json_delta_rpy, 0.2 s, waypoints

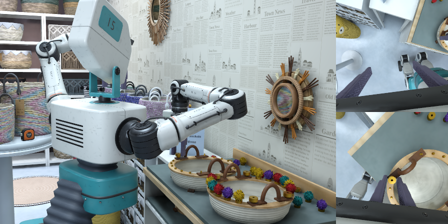R 389 -49 910, 0 1 -100, 28 -96 -1, 30. L 327 296 1156, 0 0 -100, 0 -100 0, 128. Base. Camera -646 -1027 1274, 70 70 -14, 71 -70 2

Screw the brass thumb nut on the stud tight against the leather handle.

{"right": {"position": {"x": 0.6, "y": 0.2, "z": -0.4}, "rotation": {"roll": 0.0, "pitch": 0.0, "yaw": -0.1}, "grip": 0.00}}
